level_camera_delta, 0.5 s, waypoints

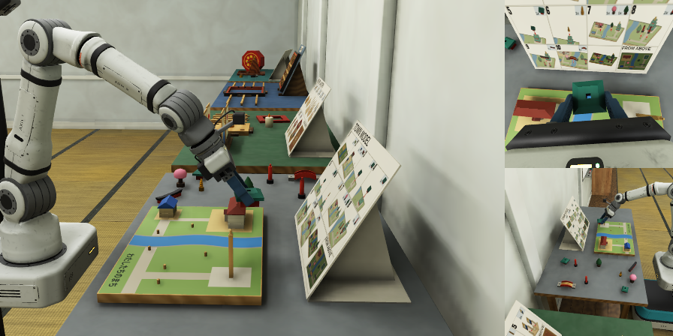R -13 351 1022, 58 81 7, 12 0 -99, 57. Base. Camera 495, 0 28 96, 100 0 0

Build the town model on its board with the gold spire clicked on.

R466493361499517501491 B500500500
